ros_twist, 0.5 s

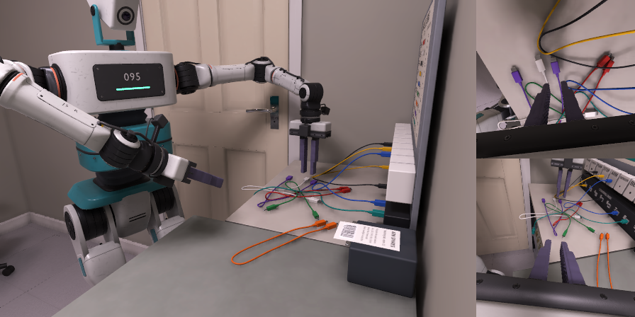R 425 56 928, 0 87 -50, 100 0 0, 19. L 432 455 859, 1 -3 -100, 99 12 0, 23. Base. Camera 1013 -391 1193, -71 64 -27, 68 73 -4

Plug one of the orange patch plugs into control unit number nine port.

right_twist: {linear: {x: 0.000, y: 0.000, z: 0.000}, angular: {x: 0.00, y: 0.00, z: 0.00}}
right_gripper: {position: 0.019}
left_twist: {linear: {x: -0.032, y: -0.085, z: 0.024}, angular: {x: 0.03, y: -0.01, z: -0.71}}
left_gripper: {position: 0.023}
cmd_vel: {linear: {x: 0.000, y: 0.000}, angular: {z: 0.000}}
